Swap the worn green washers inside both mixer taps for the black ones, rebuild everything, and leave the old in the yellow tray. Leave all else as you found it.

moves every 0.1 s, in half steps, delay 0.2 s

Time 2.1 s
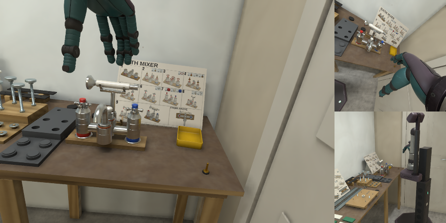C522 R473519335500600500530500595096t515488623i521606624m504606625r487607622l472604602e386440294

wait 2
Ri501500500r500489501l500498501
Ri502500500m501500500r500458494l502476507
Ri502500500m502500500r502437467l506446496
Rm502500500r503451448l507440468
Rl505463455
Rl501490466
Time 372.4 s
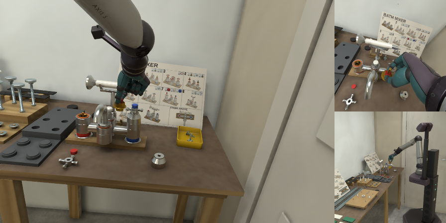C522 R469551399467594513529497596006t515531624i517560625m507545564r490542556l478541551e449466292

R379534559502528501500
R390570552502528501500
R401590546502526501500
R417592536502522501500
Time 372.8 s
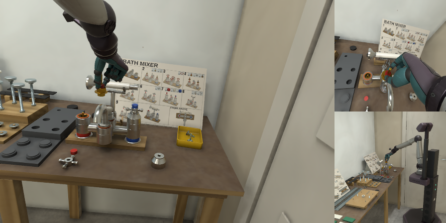C522 R451551409470594518543496590007t516531624i517560625m507546563r490543555l478542550e443466296

R432582529502518501500
R456554516502512501500
R476528507
hold
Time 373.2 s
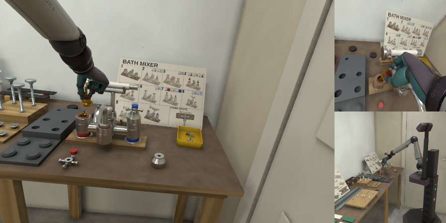C522 R438565415472593522553496585007t516531624i517560625m507546563r490543555l478542550e433469307

R501500498500502500500
hold
R501498498
hold
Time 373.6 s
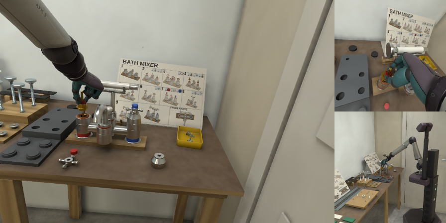C522 R436567416472593523555496583007t516531624i517560625m507546563r490543555l478542550e431469308

hold
hold
Rt503516495
R503498497
hold
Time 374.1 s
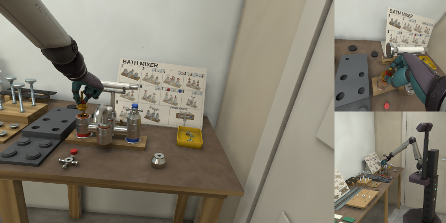C522 R436567416472593523555496583007t516531624i517560625m507546563r490543555l478542550e431469308

hold
hold
R501498496
hold
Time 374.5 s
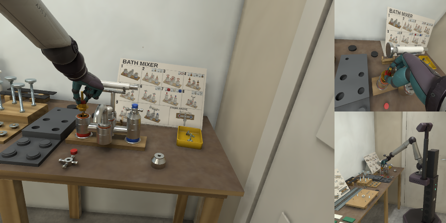C522 R436567416472593523555496583007t516531624i517560625m507546563r490543555l478542550e431469308

hold
R503502497
R503504497
R503510497
R503514497
R503516497
R503518497
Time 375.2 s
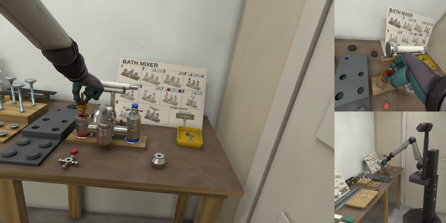C522 R436568416472593523555496583007t516531624i517560625m507546563r490543555l478542550e431470309

R503518497
R501516498
R501514498
R501512498
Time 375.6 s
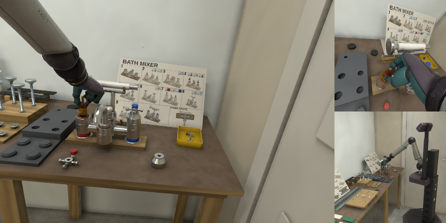C522 R437572416472593523555496583007t516531624i517560625m507546563r490543555l478542550e431470311

hold
hold
hold
R501500496499514502500
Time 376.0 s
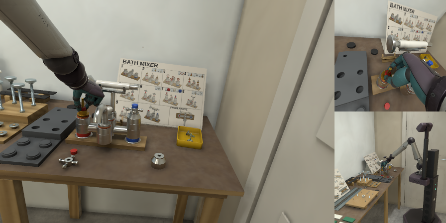C522 R437573416472593523555496583007t517531624i517560625m507546563r490543555l478542550e430471312

R502502494499528502500e428508500
R501502492500544500500t502515495i501487495e393516498
R499502491500558500500t502514496e372526497
R499500491501568498500
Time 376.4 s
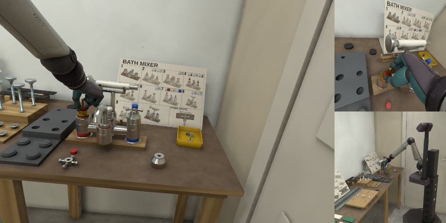C522 R437574416474593525564497577007t517531624i517560625m507546563r490543555l478542550e423472312

R499500491501578498500
R496500492501590498500i501487496
R494500492501602498500
R494500494501610498500
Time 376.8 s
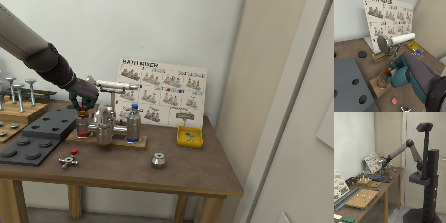C522 R437574415485593533588497547007t518530624i516560625m507546563r490543555l478542550e401478312

R491500495501612498500e410592551
R491500495500612500500
R491500497500612500500
R492500499498614499500
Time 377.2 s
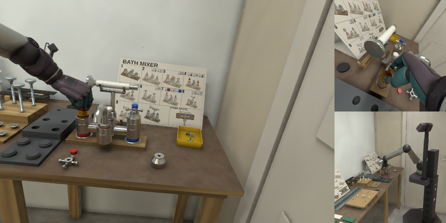C522 R436573415507593536600496491007t517530624i516560625m507545563r490543555l478542550e385491318

R492502499498614499500
R493502502497614501500
R495502502499608502500
R495502502499594502500
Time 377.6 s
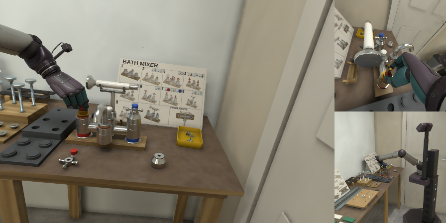C522 R435573415526593526577496436007t516530624i516560625m507545563r490543555l478542550e384506333

R497502501497574501500t501514496
R498502499497546501500
hold
R501502496500510500500
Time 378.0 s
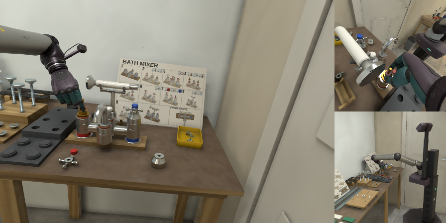C522 R435574415534593512542496409007t516531624i516560625m507545563r490543555l478542550e393517346

hold
hold
hold
R501502498499496502500t500508498i501492498
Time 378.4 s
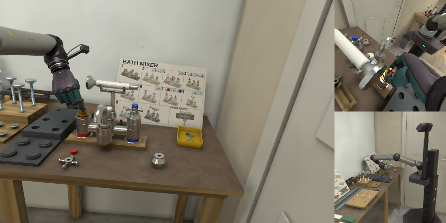C522 R435574415535593511538496408007t516530624i516560625m507545563r490543555l478542550e394518347

R499502497499492502500t500501500i500499500
R499502497499490502500t500498500i500502500
R499502496500490500500t500496500i500503500
R501502496500486500500t500494500i500507500m500500502r500499502l500499501
R501500496500480500500t499494500i499507500m500501504l501497503
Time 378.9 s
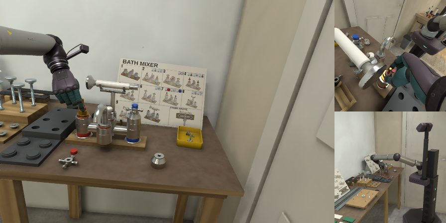C522 R435574415534593512542496409010t517529624i516562626m507545563r490543555l478542550e393517346

R504498495500462500500t499497500i499507500m500499505r500498506l500499504
R505496493500442500500t499501500i500502500m500498507r500499504l500499503
R505496491500414500500i500499500l501500505
R508496490500392500500m500500502r500500505
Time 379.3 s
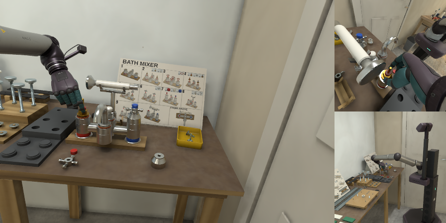C522 R435574415532593516553496415019t516523624i515570626m507545567r490541560l478540554e389513341

R510496491500378500500m499500502l501500504
R512498491500372500500r500500504l500500502
R513498494501368498500m500500502
R513498494501368498500m500500502
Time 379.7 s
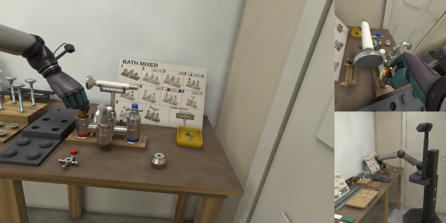C522 R436574415518593530590497456016t515525624i515569626m506544572r490540565l479539559e383498324

R510498495500368500500
R510500497500372500500
R507498498502390501500
R506496500504414499500
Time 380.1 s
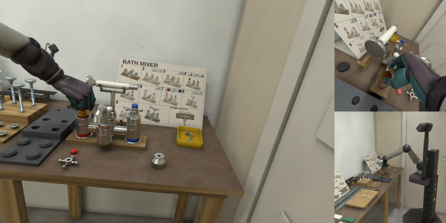C522 R437574415494594534597497525016t515525624i515569626m506543574r490540566l479539559e395482313

R504494499504432499500t498501500
R504494501502442501500e614466500
R506496502502446501500
R506494502502450501500
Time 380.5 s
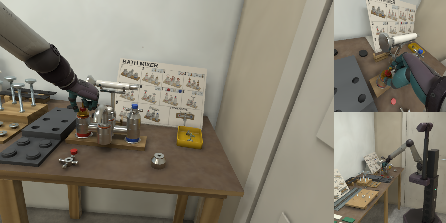C522 R436574415479594528574497567016t515525625i515569626m506543574r490540566l479539559e415473312

R506494502502454501500
R504492501502456501500
R504492501502456501500e628504499
R504492501502466501500
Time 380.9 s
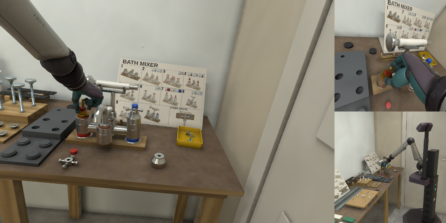C522 R437575415472594521554497584015t515525625i515569626m506543574r490540566l479539559e434471312

hold
hold
R499498497
hold
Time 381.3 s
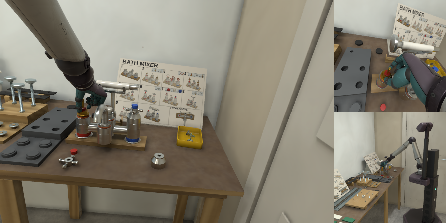C522 R437574416469593517539496592015t515526625i515569626m506543574r490540566l479539559e446471312

hold
Rt500504500i500496500
Rt500506500i500494500
Ri500494500
Rt501500500i500494500
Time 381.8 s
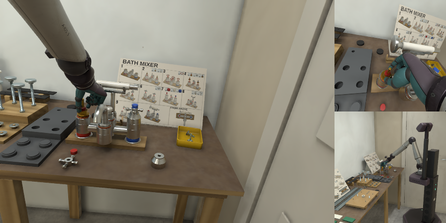C522 R437574416468593517538496592012t515527625i515567626m506543574r490540566l479539559e446472312

Rt500499500i500494500
Rt500503499i500497499
Rt500509498i501494498m500500499r500500499
Rt501513497i502491497m500500497r500500497l500500497
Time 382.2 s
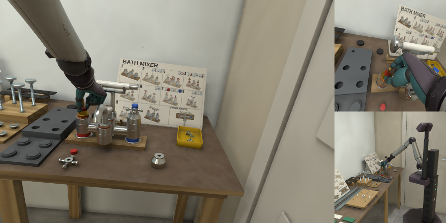C522 R437574416468593517538496592008t515529625i515561626m506544574r490540566l479539559e446472312

Rt501513497i502490497
R501500498500510500500t501513496i502488496m500500497r500500497l501500497
R499500496500524500500t501514496i502486495m500500497r500500497l501501498
R498500495500536500500t501515496i502485495m500500497l501501498
R498500495500542500500m500500497r500500497l500500498e379500500
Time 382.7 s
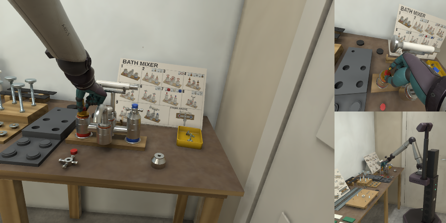C522 R437574416469593517540497591006t515531624i516560626m506544570r490540562l479539556e443471312

R498500495500544500500m500500497l500500498
R499500496500546500500m500500497r500501497l500500498
R498500495501548498500e377520499
R498500495501548498500t503515496m500500497r500501498l500501498
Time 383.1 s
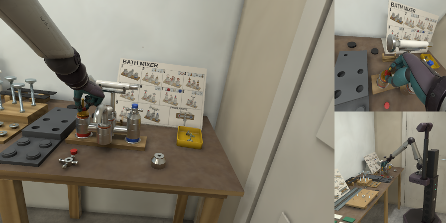C522 R437574415473593523559497581005t514532624i516560626m506544567r490540559l479540553e425471312

R498500495501556498500
R498502495501576498500e361552504
R494500494501598498500m500501499r499501499l500501499
R491500495501614498500
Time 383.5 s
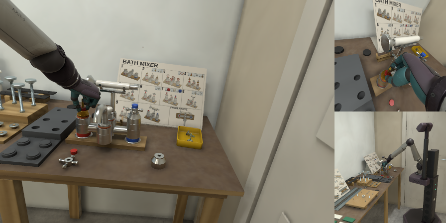C522 R437574415480593529578497562006t514532624i516560626m506544563r490541557l478541551e407476312

R489500496501620496500
R490500499501622496500
R490500499501622498500
R489500500501624498500t505515495r500501500
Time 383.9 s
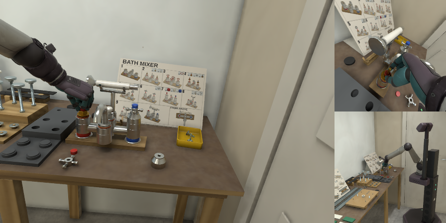C522 R436574415500593535600497509006t513531625i516560626m506545563r490542556l478542551e386490316

R490500503500624500500
R490500503500622500500
R492500504500616500500
R494500504498602499500
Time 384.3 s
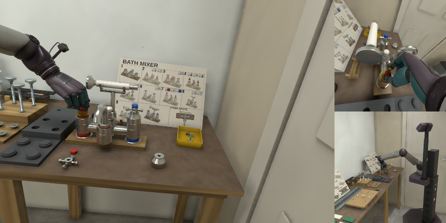C522 R435573415522593529584496446006t513532624i516560626m506545563r490543556l478542551e383506332

R497500503498582499500
R499500502497552501500
hold
Rt506514496
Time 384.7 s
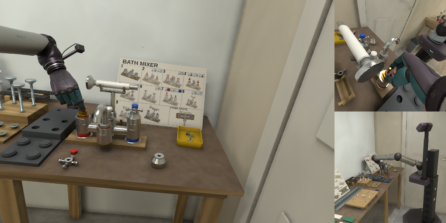C522 R435574415534593513545496411006t514532624i516561626m506545563r490543556l478542551e392518346

Rt506513496i502487495
Rt505509498i501490497r500500499
Rt504506499i501493498r500501500l500500501
Rm500500501r500500501
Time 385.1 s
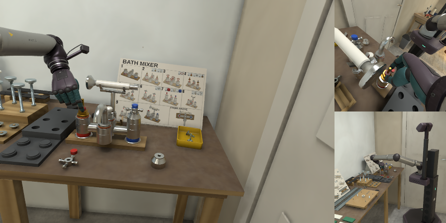C522 R434574415535593510538496408006t515532624i516561626m506545563r490543556l478542551e394519348

Rt503506498i501494498
R503498497502498501500t501503499i500497499r500499500
R503498497502494501500t500499500i500501500m500500499r500500499l500500499
R503498497502492501500t500497500i499502500m500500499
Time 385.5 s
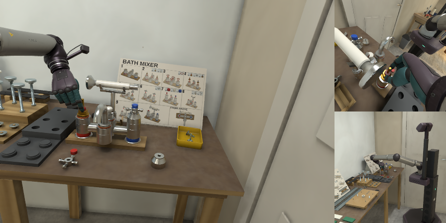C522 R434574415534593510539496408007t515531624i516561626m506545564r490543557l478542551e394519348

R501500496500490500500t500495500i499504500
R501500496500486500500t501494500i500507500m500498503r500499502l501498502
R501498496500480500500t500496500i500505500m500497505r500498506l501497504
R502498494501464498500t500499500m500500506r500499505l500499504
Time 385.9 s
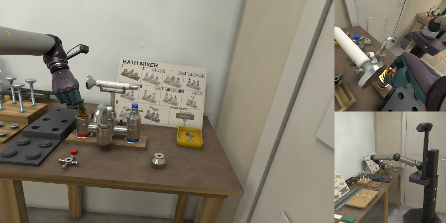C522 R435574415534593512543496410014t515526624i515566626m507544563r490542556l478541551e392517346

R503498492501446498500m500500506r500499503l501500503
R505498491500420500500r500500502l501500502
R508496490500398500500m500499503r500500502
R510496491500380500500m500500502r500500502l500500502
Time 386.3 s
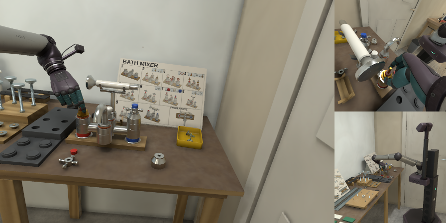C522 R435574415530593520564496423016t515525624i515569626m507543571r490541562l479540556e386512339

R512498491501372498500m500500502r500500502l500500502
R511498493501368498500r500500502
R510500495501368498500m500501501r500500502l500500502
R510500497500368500500m500501501
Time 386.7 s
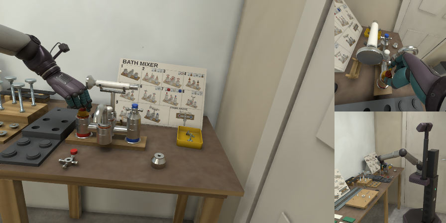C522 R436574415511593534597496478016t515525624i515569626m507542573r490541564l479539558e383496321

R510502497500370500500r500499501
R507498498502386501500
R505496498502410501500
R504494499503430499500t498501500
